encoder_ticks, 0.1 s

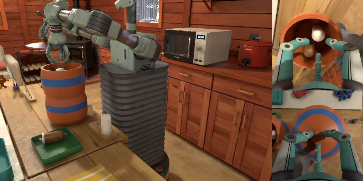R joints 116 58 -72 116 -133 128 -50, 475 -296 429, 54 2 -84, -39 -88 -27, 28, tips 0 -21 145, 21 13 146, -17 11 145. L joints 116 11 -91 83 -98 110 -82, 476 -25 342, -2 -11 -99, -50 -86 11, 50, tips 0 33 146, 27 -18 146, -30 -15 147. Torso joints 314. Base. Camera 794 1104 579, -55 -76 -35, -81 59 0
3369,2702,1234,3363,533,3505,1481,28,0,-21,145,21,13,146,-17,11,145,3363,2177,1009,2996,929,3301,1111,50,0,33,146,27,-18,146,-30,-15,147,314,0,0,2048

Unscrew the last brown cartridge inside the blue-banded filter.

3371,2702,1234,3362,533,3507,1480,13,0,2,133,-20,-8,112,24,-8,108,3379,2179,992,3006,900,3343,1503,50,0,32,146,28,-18,146,-30,-16,147,314,0,0,2048
